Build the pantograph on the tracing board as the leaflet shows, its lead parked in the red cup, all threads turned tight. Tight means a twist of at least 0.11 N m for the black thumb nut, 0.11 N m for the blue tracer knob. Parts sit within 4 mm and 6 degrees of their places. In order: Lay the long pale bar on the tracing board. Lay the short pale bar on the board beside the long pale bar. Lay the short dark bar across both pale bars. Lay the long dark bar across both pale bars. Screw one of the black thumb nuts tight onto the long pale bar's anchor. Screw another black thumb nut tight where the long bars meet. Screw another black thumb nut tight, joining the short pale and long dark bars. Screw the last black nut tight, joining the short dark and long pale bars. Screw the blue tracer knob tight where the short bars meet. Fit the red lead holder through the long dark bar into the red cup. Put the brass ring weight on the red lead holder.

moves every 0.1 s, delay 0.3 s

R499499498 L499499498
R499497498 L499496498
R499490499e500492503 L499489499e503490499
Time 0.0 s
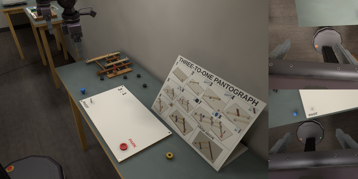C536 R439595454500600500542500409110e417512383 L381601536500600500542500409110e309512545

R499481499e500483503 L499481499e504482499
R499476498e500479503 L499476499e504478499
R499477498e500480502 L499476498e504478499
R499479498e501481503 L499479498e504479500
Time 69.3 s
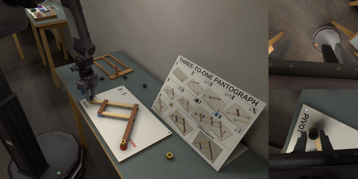C536 R443664457500600500528500596031e445522434 L304587612500600500593500462110e245499570

R499499499500447500500
R499499499500447500500e504499506
R499499499500447500500
R500499500501447500500
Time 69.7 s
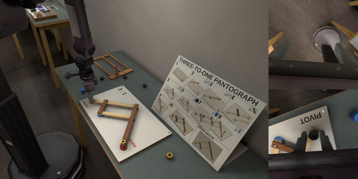C536 R444663457500600500451500587031e448521438 L304588612500600500593500462110e245499570

R499499499500450500500
R499500499500469499500e502500502
R499500500
R499500500500499500500
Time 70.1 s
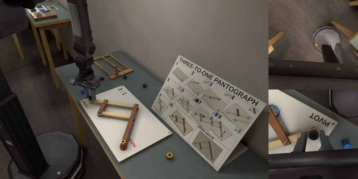C536 R444663456500600499403500526031e450520441 L304588612500600500593500462110e245499570

R499499499500500500487
R499499499
hold
hold
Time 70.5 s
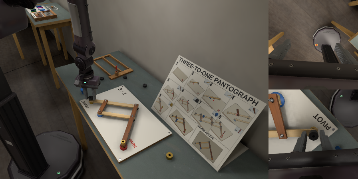C536 R444663457500600500401500517031e450520440 L304588612500600500593500462110e245499570

R500500499500504500500
R500500499500522500500
R500500499500542500495
R500500499500551500500e495502492
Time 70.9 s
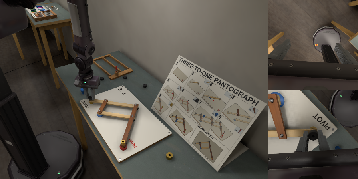C536 R443663457500600500403500524022e450520440 L304588612500600500593500462110e245499570

R500500499500553500500
R500500499500554500500
R500500499500554500500e494503491
R501500499500553500500
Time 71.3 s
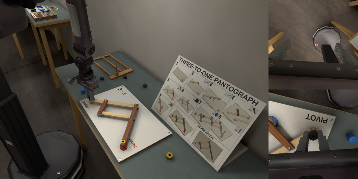C536 R443663457500600500438500578022e448520438 L304588612500600500593500462110e245499570

R501500499500553500500
R501500498500553499500e494504492
R501500498500553499500
R501500498500554500500e492504490
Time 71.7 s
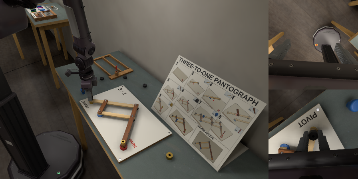C536 R443663457499600500514500599022e446521434 L304588612500600500593500462110e245499570

R501500498500553500500
R500500498500553500500e491505489
R500500497500553500500
R500500497500554500500e490507489
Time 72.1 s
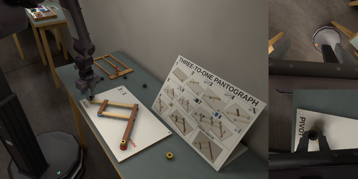C536 R443663457500600500586500551022e442523430 L304588612500600500593500462110e245499570

R500500497499554500500
R500500497500553500500e488509488
R500500497500553500500
R499500497500553500500e486510487
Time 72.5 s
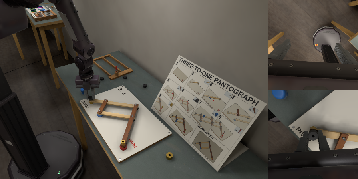C536 R443663457500600500598500482022e438525425 L304588612500600500593500462110e245499570

R499500497500553500500
R499500498500554501500
R499500498500554501500e483514487
R499500498500553500500
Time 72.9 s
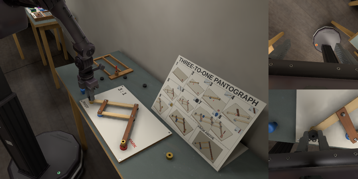C536 R444663457500600500547500412022e432529419 L304588612500600500593500462110e245499570

R499500498500549500500
R499500498500531500500
hold
hold
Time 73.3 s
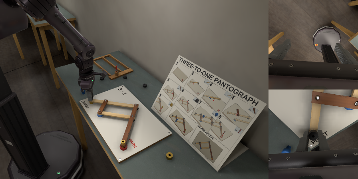C536 R444663457500600500475500403022e425534414 L304588612500600500593500462110e245499570

hold
R499500499500500500510
hold
hold
R499500499
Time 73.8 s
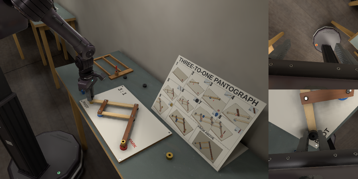C536 R444663457500600500471500404022e424535414 L304588612500600500593500462110e245499570

R499500500500488500500
R499499500500466500500e510493506
R500499500500452500500
R500500500500447500500
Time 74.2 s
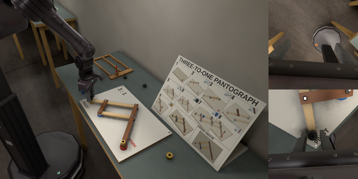C536 R443664456500600500473500404032e425534414 L304587612500600500593500462110e245499570

R499500500500447500500e516489512
R499499499501447500500
R499499499501447500500
R499499499500447500500e513492512
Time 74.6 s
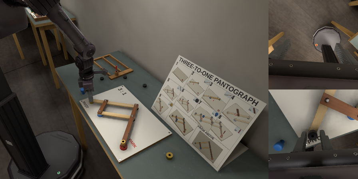C536 R444664457500600500542500409032e432529419 L304588612500600500593500462110e245499570

R499500500500447499500
R499500500500447499500
R499499499500447500500e511496512
R500499499500447500500
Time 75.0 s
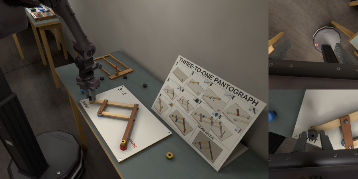C536 R444664457500600500595500468032e438525425 L304588612500600500593500462110e245499570

R499500499500447500500
R499500499500447500500e508497509
R499499499500447500500
R500499499501447499500
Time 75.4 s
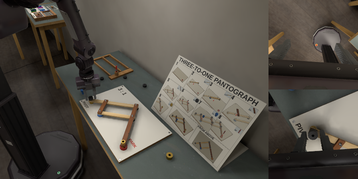C536 R444664457500600500589500546032e443523430 L304587612500600500593500462110e245499570

R498500499501447500500e506497508
R499500500500447500500
R500499500500447499500
R499499499500447499500
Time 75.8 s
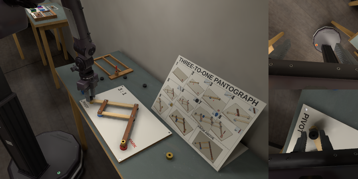C536 R443664456500600500528500596032e445522434 L304588612500600500593500462110e245499570

R499499499500447500500e504499506
R499499499500447500500
R499500499500446500500
R499500500500446500500
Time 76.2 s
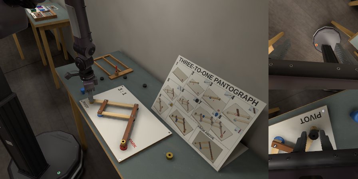C536 R444664457500600500451500587032e448521438 L304588612500600500593500462110e245499570

R499499500500459500500e501500502
R499499499500481500500
hold
hold
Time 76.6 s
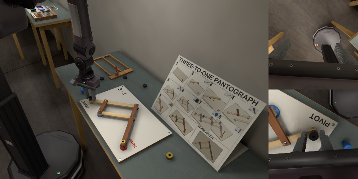C536 R443664457500600499402500521032e450520440 L304588612500600500593500462110e245499570

R499500499501500500486
R499500500
R499500500500500500500
hold
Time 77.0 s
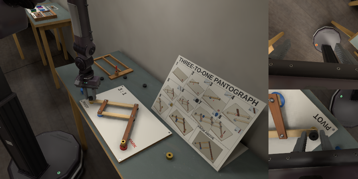C536 R444664457500600500401500517032e450520440 L304587612500600500593500462110e245499570

R500499499
hold
R500499499500512500495
R500499499500534500500
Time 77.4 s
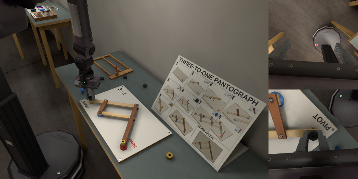C536 R443664457500600500401500517022e450520440 L304588612500600500593500462110e245499570

R500499499500548500500
R500499499500553500500
R500499499500554500500e494502491
R500499499499554500500
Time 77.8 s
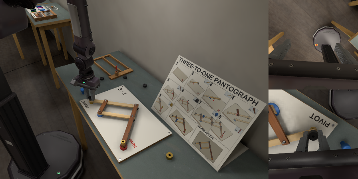C536 R443664457499600500417499556022e449520439 L304588612500600500593500462110e245499570

R500499499499553500500
R500499499500553499500e494503492
R500500498500553499500
R500500498500553500500e493503490
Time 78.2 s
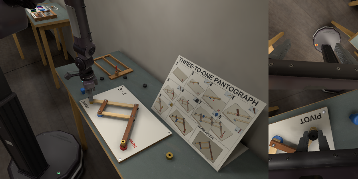C536 R443664457499600500483500599022e447521436 L304588612500600500593500462110e245499570

R500500498499554500500
R500500498499554500500
R500500498500553500500e491504489
R500500498500553500500
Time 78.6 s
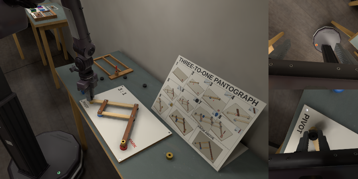C536 R443664457500600500568500574022e444522432 L304588612500600500593500462110e245499570

R500500498500553500500
R500500498500553500500e490505488
R500500498500554500500
R500500498500554500500e487509487
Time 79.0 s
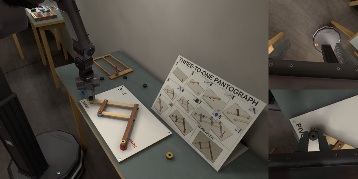C536 R443664457500600501599500512022e440524428 L304588612500600500593500462110e245499570

R499500498500553500500
R499500498500553500500
R499500498500553501500e487510488
R499500498500553501500
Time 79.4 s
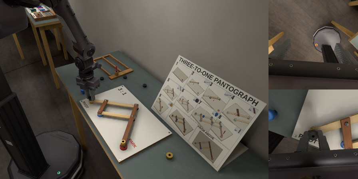C536 R444664457501600500577500437022e435527422 L304588612500600500593500462110e245499570

R499500498500553500500e483513487
R499500498500553500500
R499500498500541500510
R499500498500520500500
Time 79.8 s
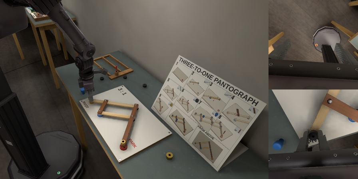C536 R444664457500600500508500400022e428532416 L304588612500600500593500462110e245499570

hold
hold
hold
hold
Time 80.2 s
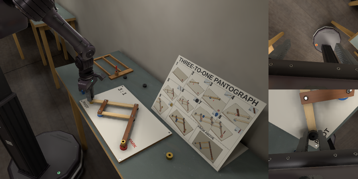C536 R443664456500600500470500405032e425535414 L304588612500600500593500462110e245499570

R499499501500488500500
R499499500500467500500e511493507
R499499500500452500500
R500500500501447500500e515489511
R499500500500446500500
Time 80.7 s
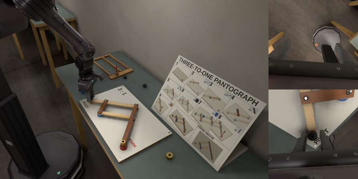C536 R443664457500600500484500401032e427533416 L304588612500600500593500462110e245499571

R499499499500447500500
R499499499500447500500e513490511
R499500499500447500500
R499500499500447500500
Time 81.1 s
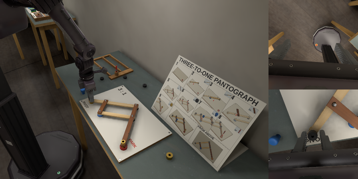C536 R444664457500600500560500420032e434528421 L304588612500600500593500462110e245499570

R499500499500447500500e510494510
R500499500501447499500
R499499499501447499500
R499499499500447500500
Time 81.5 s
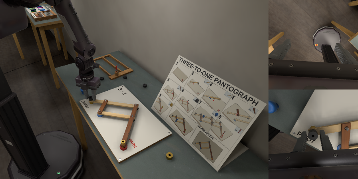C536 R443664457499600500599501488032e440525426 L304588612500600500593500462110e245499570

R499500499500447500500e508496509
R499500499500447500500
R499499499500447499500
R499499499500447499500e505498507
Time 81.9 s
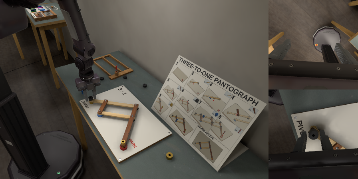C536 R443664457499600500571500570032e444523431 L304588612500600500593500462110e245499570

R499499499500447500500
R499500500500447500500
R499500499500447500500
R500500500500447500500e505499507
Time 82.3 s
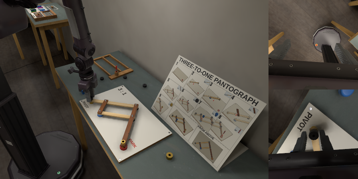C536 R444664457500600500498500600032e446522435 L304588612500600500593500462110e245499570

R500499499500447500500
R499499499501447500500
R498499499501447500500
R499500500500459499500e502500503
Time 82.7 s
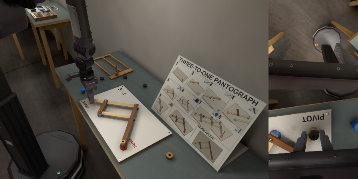C536 R444664457500600499434500575032e449521439 L304588612500600500593500462110e245499570

R499500500500480500500
R499499499500495500500
hold
R499499499500500500485
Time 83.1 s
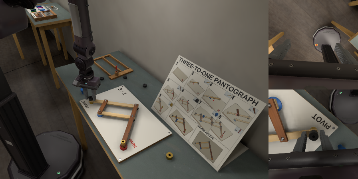C536 R443664457500600500402500517032e450521441 L304588612500600500593500462110e245499570

hold
hold
R499500500
hold
hold
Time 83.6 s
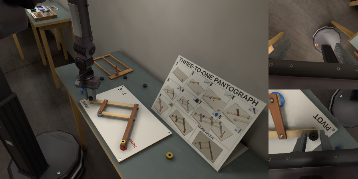C536 R444664457500600500401500517032e450520441 L304588612500600500593500462110e245499570

hold
R500500500500500500493
hold
hold
R500500500500521499500
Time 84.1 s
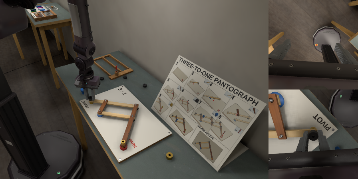C536 R443664457500600500401500517022e450520441 L304588612500600500593500462110e245499570

R500500500500542499500
R500500499501549500500
R500500499501547500500e495502492
R500500499500536499500
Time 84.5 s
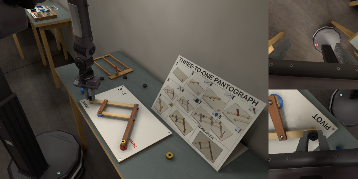C536 R443664457500600499407500538022e450521440 L304588612500600500593500462110e245499570

R501500499500524500500
R501500499500518500504
R501500499500516499500
R500500498500516499500
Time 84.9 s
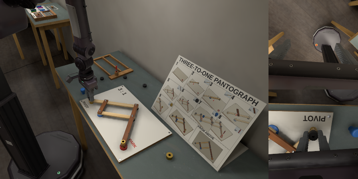C536 R443664457500600500445500583022e448521438 L304588612500600500593500462110e245499570

R500500498500519500500
R500500498500530500500e496502494
R500500498500542500500
R500500498500548500500
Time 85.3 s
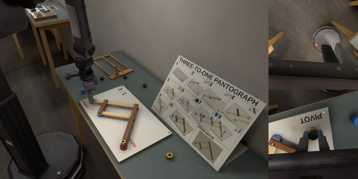C536 R443664457500600500468500595022e448521437 L304588612500600500593500462110e245499570

R500500498499547500500e495503492
R500500498500536500500
R500500498500524500500
R500500498500518500500
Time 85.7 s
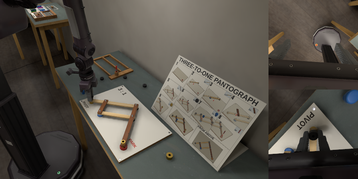C536 R443664457500600500530500596022e445522433 L304588612500600500593500462110e245499570

R500500498500516500500
R500500498500516500500
R500500498500516500500
R500500498500516500500e496502495
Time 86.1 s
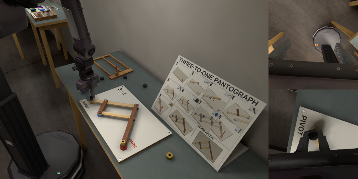C536 R443664457500600500562500578022e444523432 L304588612500600500593500462110e245499570

R500500498500516500500
R500500498500516500500
R500500498500516500500
R500500498500516500500
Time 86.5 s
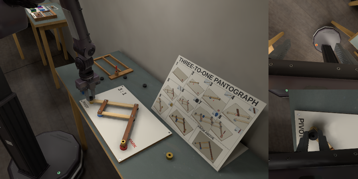C536 R443664457500600500580500561022e443523430 L304588612500600500593500462110e245499570

R500500498500518500500
R500500498500530500500e494504493
R500500498500542500500
R500500498500548500500e491506490
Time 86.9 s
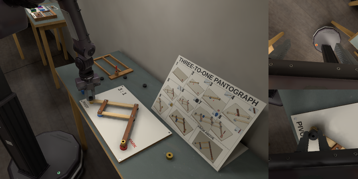C536 R443664457500600500592500539022e442524429 L304588612500600500593500462110e245499570

R500500498499549500500
R500500498499544500500e490506489
R500500498500537500500
R499500498500529500500
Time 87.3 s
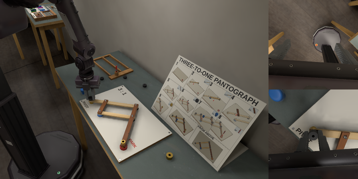C536 R443664457500600500595500468022e438526425 L304588612500600500593500462110e245499570

R499500498500523500500
R499500498500519500500
R499500498500519500500
R499500498500519500500e493506494
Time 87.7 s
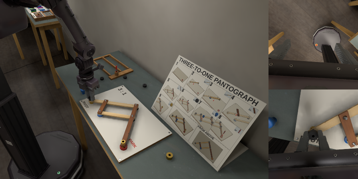C536 R443664457500600500573500432022e435528422 L304588612500600500593500462110e245499570

R499500498500519500500
R500500498500519500500
R500500498500519500500
R500500499500515500500
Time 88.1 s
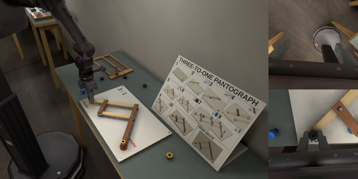C536 R443664457500600501551500414022e432529419 L304588612500600500593500462110e245499570

R500500499500498500500
hold
hold
R499500499500499500500
